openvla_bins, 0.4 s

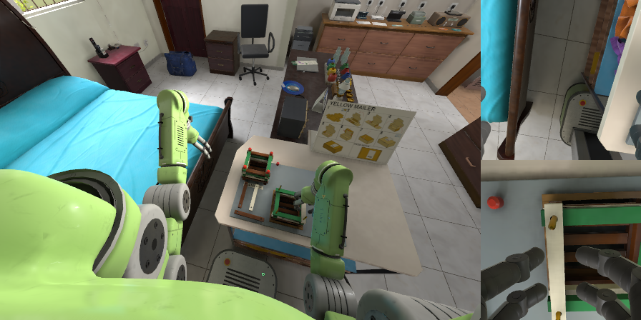R 271 193 671, 0 58 82, -97 -21 15, 26, tips 18 -21 147, 18 21 146, -18 22 146, -18 -21 146. L -213 -35 715, 0 58 81, 100 8 -5, 126, tips 18 74 147, 18 -74 147, -18 -74 147, -18 74 147. Base. Camera 776, 0 -58 -81

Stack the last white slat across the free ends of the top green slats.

64 109 133 128 129 129 55 128 128 128 128 128 128 128 128 128 128 128 128 128 128 128 128 128 128 255 128 128 128 128 128 128 128 128 128 128 128 128 128 128 128
